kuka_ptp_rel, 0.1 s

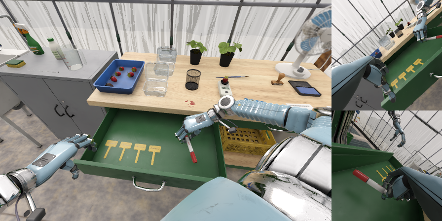R joints -12 71 -12 91 -55 51 88, 333 -360 88, 2 -2 -100, 47 88 -1, 11, tips 15 74 126, 26 101 127, 7 102 127, -9 62 63, -21 61 55. L joints 48 68 -68 126 -142 29 -145, 437 47 203, 5 -7 -100, -61 79 -9, 80, tips 16 -41 127, 24 -137 127, 6 -137 127, -11 -138 122, -28 -141 106. Torso joints 458. Camera 95 -49 671, 56 -42 -71, -60 -80 0

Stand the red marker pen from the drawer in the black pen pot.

R: PTP_REL {A1 -2.92, A2 2.52, A3 3.68, A4 2.65, A5 1.60, A6 -1.01, A7 0.24}
R: GRIP(0.0)
R: SET_little({little_x -0.3, little_y 0.2, little_z -1.4})
L: GRIP(79.4)
